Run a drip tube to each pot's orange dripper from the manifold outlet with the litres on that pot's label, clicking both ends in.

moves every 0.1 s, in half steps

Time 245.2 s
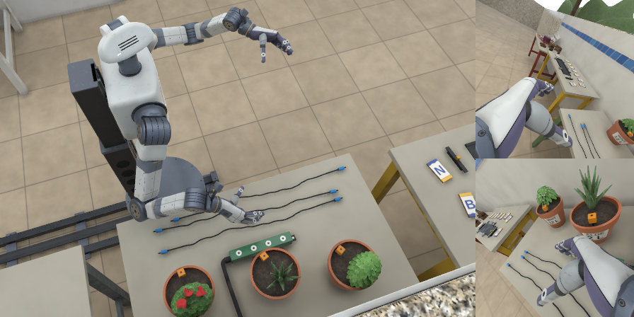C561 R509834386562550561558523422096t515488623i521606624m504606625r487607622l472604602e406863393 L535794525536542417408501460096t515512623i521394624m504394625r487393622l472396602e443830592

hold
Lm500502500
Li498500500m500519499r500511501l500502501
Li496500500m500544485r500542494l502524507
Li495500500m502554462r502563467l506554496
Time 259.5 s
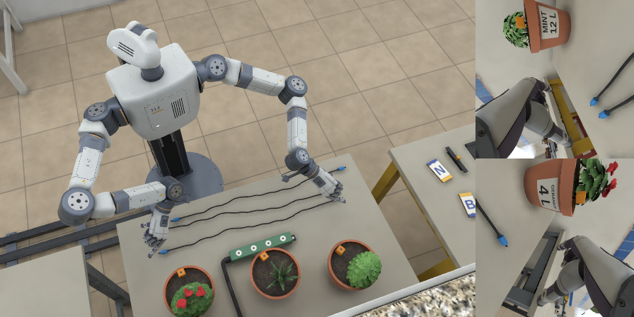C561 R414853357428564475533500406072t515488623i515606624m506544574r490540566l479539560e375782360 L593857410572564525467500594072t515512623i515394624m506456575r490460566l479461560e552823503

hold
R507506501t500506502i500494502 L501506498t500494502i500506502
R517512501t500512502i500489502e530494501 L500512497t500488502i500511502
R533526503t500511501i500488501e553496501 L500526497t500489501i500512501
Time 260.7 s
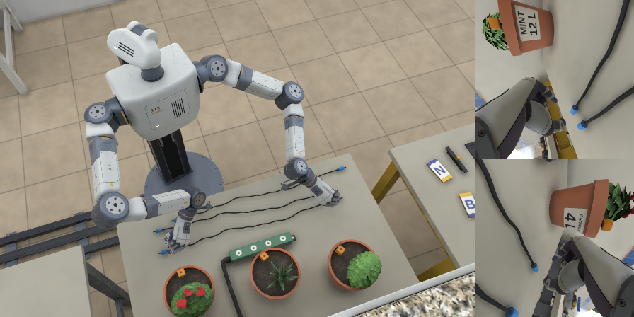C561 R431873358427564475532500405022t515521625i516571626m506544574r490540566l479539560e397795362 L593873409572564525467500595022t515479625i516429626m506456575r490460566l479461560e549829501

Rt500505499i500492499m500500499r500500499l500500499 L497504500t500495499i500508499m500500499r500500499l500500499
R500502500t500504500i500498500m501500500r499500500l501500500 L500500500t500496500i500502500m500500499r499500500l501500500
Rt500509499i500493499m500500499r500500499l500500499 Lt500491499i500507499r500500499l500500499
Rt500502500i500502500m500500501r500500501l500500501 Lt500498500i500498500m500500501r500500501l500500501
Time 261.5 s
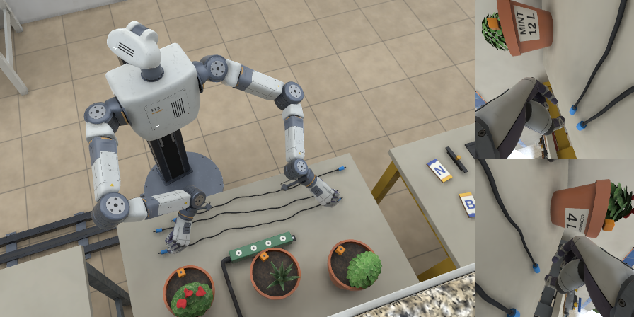C561 R431874358427564475532500405017t515525624i516569625m506544575r490540567l478539560e397795362 L593874409572564525468500595017t515475624i515431625m506456575r490460567l478461560e549830502

R487522494500504500500 L512522507500502500500
R483530492500504500500i499500500 L515530507
R479536494t500505499i500496499m500500499 L517536508500504500500t500495499i500504499m500500499
R482536494500502500500t500502500i500497500 L513536506t500498500i500502500
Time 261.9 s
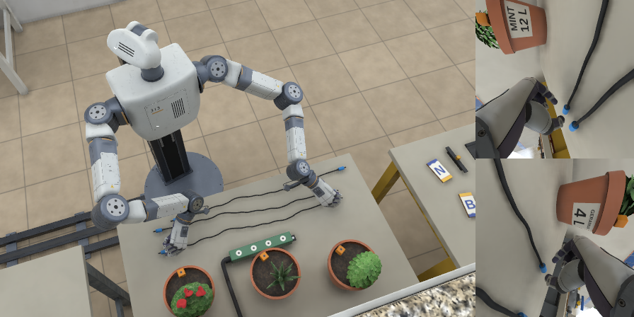C561 R427880357427564477530500405014t515527624i515567625m506544574r490540566l478539559e396798362 L596880410573564524469500595013t515473624i515433625m506456574r490460566l478461559e548831502

R487530497t500505499i501496499 L509530505t500495499i500504499l501500500
R494522498t500500501i500500501m500500501 L503524502t500500501i500500501m500500501
R498516499t500504499i500497499m499500500 L502514501t500496499i500503499m500500499
R500510500t500498500i500502500m500500501 L502508501t500502500i500498500m500500501
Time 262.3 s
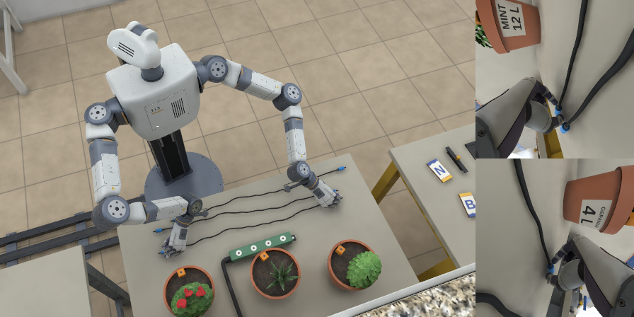C561 R426884356427564477529500404010t515530624i515565625m506543574r490540566l478539559e395801363 L597884411573564523470500595010t515470624i515435625m506456573r490460566l479461559e547832503

R500504500t500498500i500501500 Lt500502500i500499500
L500502500m500500501
Rt500503501i500498501 Lt500497501i500502501
Ri500497500 Li500503500
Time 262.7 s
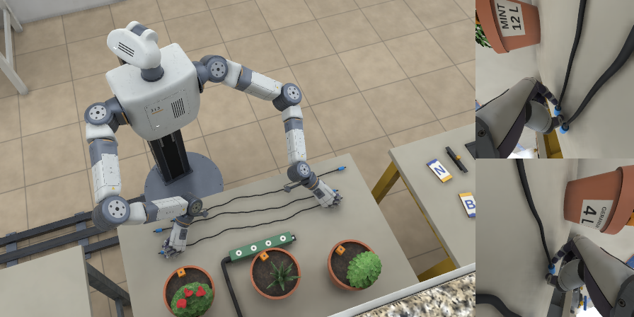C561 R426885356427564477530500404011t515529624i515566626m507543575r490540566l478539559e395802363 L597885411573564523470500595011t515471624i515434625m506457574r490460566l479461559e547832502

Rt500505500i500496500 Lt500495500i500504500
Rt500505500i500495500 Lt500495500i500505500
Rt500505500i500496500 Lt500495500
Rt500504500i500495500 Lt500495500i500505500
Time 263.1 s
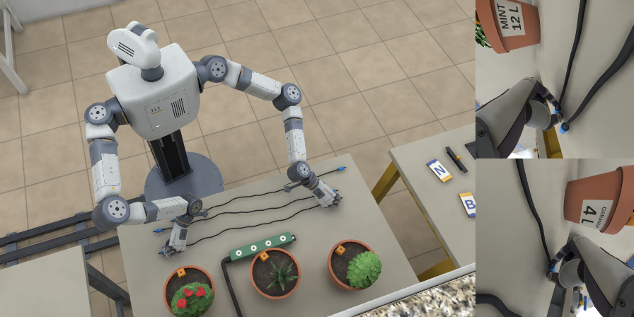C561 R426885356427564477530500404004t515534625i515562626m507543575r490540566l478539559e395801363 L597885411573564523470500595004t515466625i515438626m506457574r490460566l479461559e547832502

Rt500501500i500498500 Lt500499499i500502499
Rt501507498i501493498m500500499r500500499 Lt501493498i501507498m500500499r500500499l500500499
Rt501513495i502488495m500500497r500500497l501500497 Lt501487495i502513495m500500497r500500497l500500497
Rt502516494i503485494 Lt502484495i503515495
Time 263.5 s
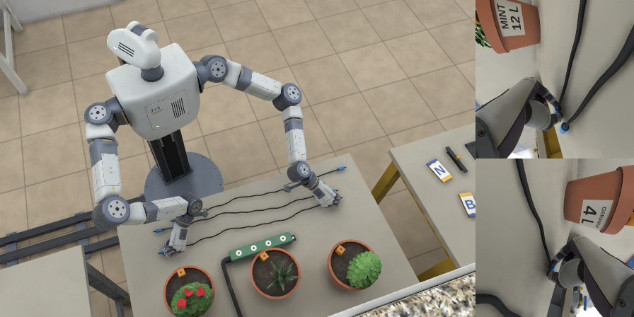C561 R426885356427564477530500404002t515535624i516560625m507544573r490540564l479539558e395801363 L597885411573564523470500595002t515465624i516440625m506456573r490460564l479461557e547832502

Rm500500497r500500497 Lm500500497r500500497l501500497
Ri502485495m500500497r500500497l501501498 Lm500500497r500500497
Rm500500497l501501498 Li502515495m500500497l501499498
Rm500500497r500500497l500500498 Lm500500497r500500497l500500498
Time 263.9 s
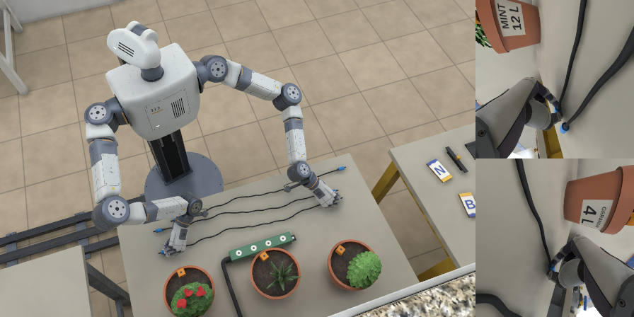C561 R426885356427564477530500404002t515536624i516560625m507544569r490540561l479540555e395801363 L597884411573564523470500595002t515465624i516440625m506456569r490460561l479460555e547832502

Rm500500497l500500498
Rm500500497r500501497l500500498 Lm500500497r500499497l500500498
R500498500501502498500t502520492i504480492m500500497l500501498 L501500498499500502500t502480492i503520492m500500497l500499498
R500494500501502496500t502521492i504478491m500500497 L501496496496498505500t502478491i503521491m500500497
R501486498501502488500t502521492m500500497r500501499l500501499 L503488490493496509500t503477491i504522491m500500497r499499499l500499499
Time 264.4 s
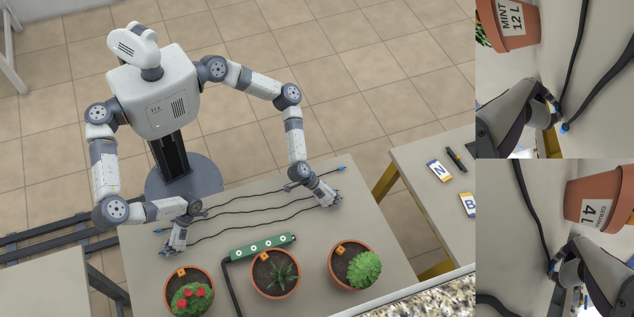C561 R426884356427565478529500404001t515536624i517560625m507544565r490541558l479541552e395801363 L597884411573565523470500595001t515464624i516441625m507456565r490459558l479460552e547832502

R504478498502502481500m500501498l500501499 L506478482487492513500i504522491m500499498l500499499
R510468497503504474500e462470490 L507472478482488519500
R514464498505506468500r499501499e456468491 L507470472479486524500t509481492i492520490r500499499
R521460496504506465500e459468493 L509458466475486526500t513484493i493522489
